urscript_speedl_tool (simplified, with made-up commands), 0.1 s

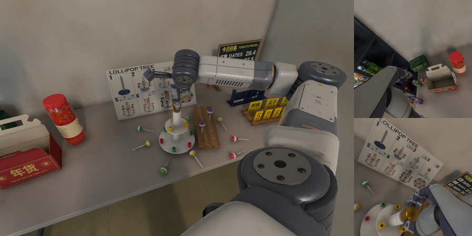R -1 395 529, 0 100 0, -10 0 100, 26, tips 16 25 124, 25 66 125, 6 66 125, -10 43 56, -22 41 51. L -482 85 237, 0 100 0, 75 0 -66, 96, tips 15 12 123, 21 -106 124, 4 -106 125, -13 -107 122, -28 -104 102. Base. Head -48 42. Camera 632, 0 66 75, 100 0 0

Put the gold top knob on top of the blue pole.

right: speedl(in_tool([0.000, -0.001, 0.011, 0.00, 0.00, 0.09]), a=5)
right: rq_move(226)
right: set_thumb([0.000, 0.000, 0.000])
right: set_index([0.000, 0.000, 0.000])
right: set_middle([0.000, 0.000, 0.000])
right: set_ring([0.000, 0.000, 0.000])
right: set_little([0.000, 0.000, 0.000])
left: speedl(in_tool([0.000, 0.000, 0.000, 0.00, 0.00, 0.00]), a=5)
left: rq_move(0)
left: set_thumb([0.000, 0.000, 0.000])
left: set_index([0.000, 0.000, 0.000])
left: set_middle([0.000, 0.000, 0.000])
left: set_ring([0.000, 0.000, 0.000])
left: set_little([0.000, 0.000, 0.000])
set_base([0.000, 0.000, 0.00])
set_head([0.00, 0.00])
